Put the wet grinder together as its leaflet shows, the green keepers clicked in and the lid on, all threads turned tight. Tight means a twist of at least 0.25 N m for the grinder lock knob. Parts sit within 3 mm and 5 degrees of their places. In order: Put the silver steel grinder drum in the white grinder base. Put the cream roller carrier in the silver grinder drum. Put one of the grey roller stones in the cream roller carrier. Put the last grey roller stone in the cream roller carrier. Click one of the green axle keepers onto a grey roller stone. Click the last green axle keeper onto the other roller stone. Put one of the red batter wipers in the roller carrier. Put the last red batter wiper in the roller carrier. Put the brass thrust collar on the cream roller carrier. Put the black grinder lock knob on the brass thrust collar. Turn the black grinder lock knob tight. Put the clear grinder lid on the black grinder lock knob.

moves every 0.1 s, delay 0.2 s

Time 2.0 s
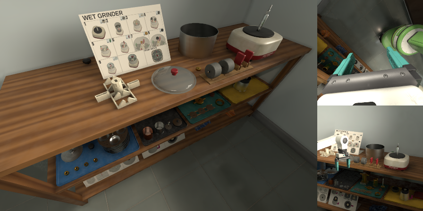C549 R667565292505600495501495400094e647518211

hold
R500498500
R500493500e500493500
R500486500e500486500
R500480500e500480500
R500476500e500478500
R500472500e500475500
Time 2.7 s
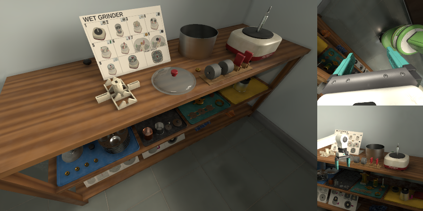C549 R667565292505600495501495400094e647517211

R500474500e500476500
R500476500e500477500
R500478500e500478500
R500478500e500478500
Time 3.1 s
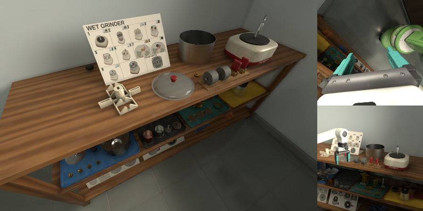C549 R667563292505600495501495400094e647517211

R500477500e500477500
R500477500e500477500
R500479500e500478500
R500479500e500479500
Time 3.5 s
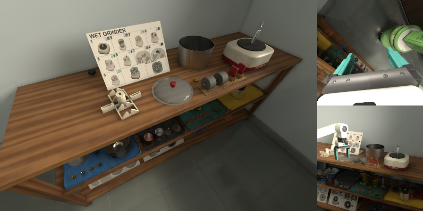C549 R667563292505600495501495400094e647516211

R500479500e500479500
R500479500e500479500
R500483500e500481500
R500488500e500486499
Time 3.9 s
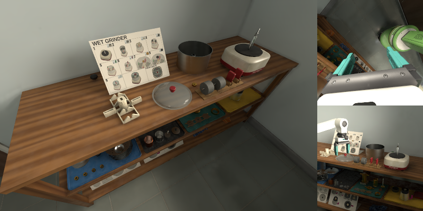C549 R667563292505600495501495400094e647516211

hold
hold
hold
hold
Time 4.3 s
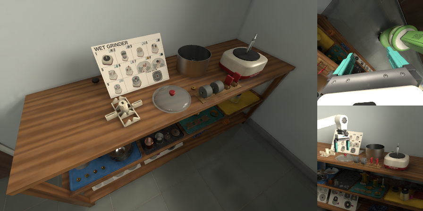C549 R667565292505600495501495400094e647518211

hold
hold
B500498500
B501494500
R500500500 B502488500
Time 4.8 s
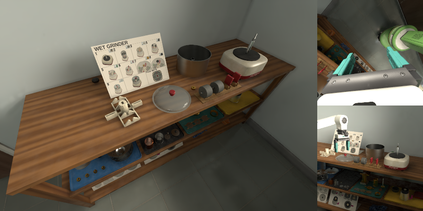C549 R667564292505600495501495400094e647518211

B502482500
B503476500
B504470500
B505465500
